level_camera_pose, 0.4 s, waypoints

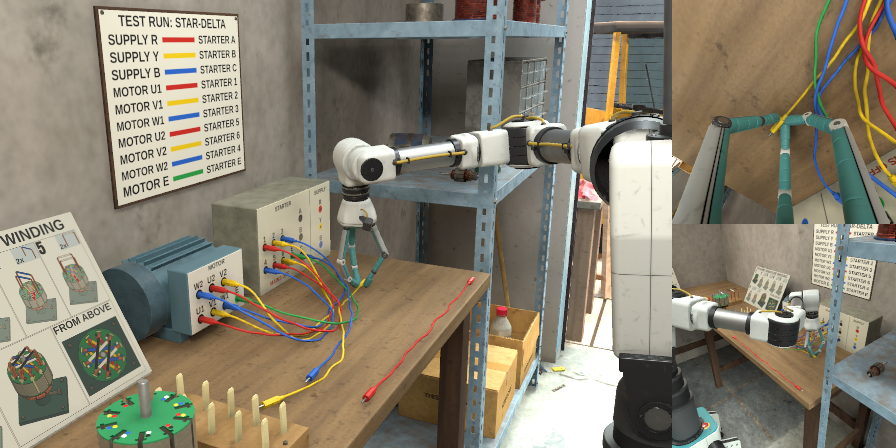R 49 523 1384, 4 100 9, -96 2 27, 5, tips 0 -14 198, 6 4 197, -4 5 197. Base. Camera 533, 0 27 96, 100 1 0
R512631596504600509404502527005t500500500i500500500m500500500 B500500500

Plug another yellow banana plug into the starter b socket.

R512626596504600509404502527005t500517494i487486493m508487495
